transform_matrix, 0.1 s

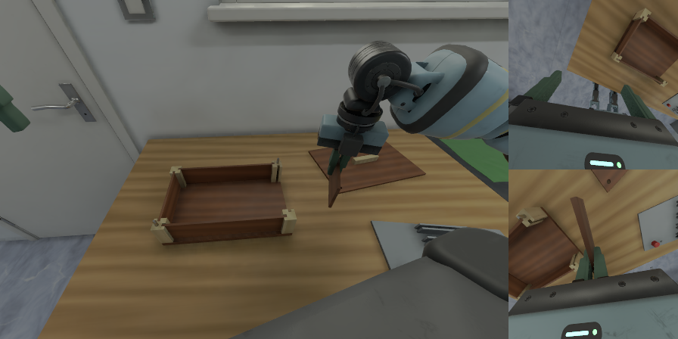R 415 -294 182, -1 0 -100, -57 -82 1, 5. L 454 239 374, 0 0 -100, 0 -100 0, 110. Base. Head -18 45. Camera 187 -25 483, 67 -22 -71, -31 -95 0
right matrix: 0.822 -0.570 -0.011 0.415 -0.570 -0.822 -0.004 -0.294 -0.007 0.009 -1.000 0.182; gripper: 0.005
left matrix: 1.000 0.001 0.001 0.454 0.001 -1.000 0.000 0.239 0.001 0.000 -1.000 0.374; gripper: 0.110
base: 0.000 0.000 0.000
head: -0.315 0.788

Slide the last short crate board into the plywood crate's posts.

right matrix: 0.896 -0.443 -0.009 0.438 -0.443 -0.896 -0.001 -0.257 -0.007 0.005 -1.000 0.182; gripper: 0.000
left matrix: 1.000 0.001 0.001 0.454 0.001 -1.000 -0.001 0.240 0.001 0.001 -1.000 0.374
